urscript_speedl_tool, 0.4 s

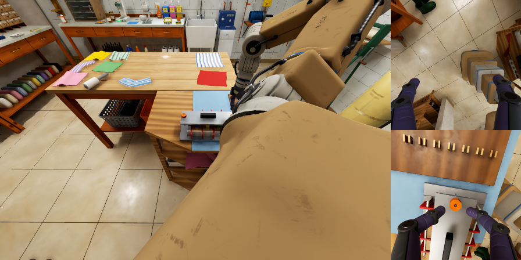R 191 437 483, 0 100 0, 11 0 -99, 36, tips 0 -27 146, 0 26 147. L -442 225 -210, 0 100 0, 50 0 87, 126, tips 0 75 146, 0 -74 147. Base. Head -60 50. Camera 565, 0 77 64, 100 0 0

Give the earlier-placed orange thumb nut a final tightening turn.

speedl(in_tool([-0.002, -0.002, 0.053, 0.00, 0.00, 0.00]), a=5) # right
rq_move(182) # right
set_thumb([0.000, 0.000, 0.000]) # right
set_index([0.000, 0.000, 0.000]) # right
speedl(in_tool([0.000, 0.000, 0.000, 0.00, 0.00, 0.00]), a=5) # left
rq_move(0) # left
set_thumb([0.000, 0.000, 0.000]) # left
set_index([0.000, 0.000, 0.000]) # left
set_base([0.000, 0.000, 0.000])
set_head([0.00, 0.00])
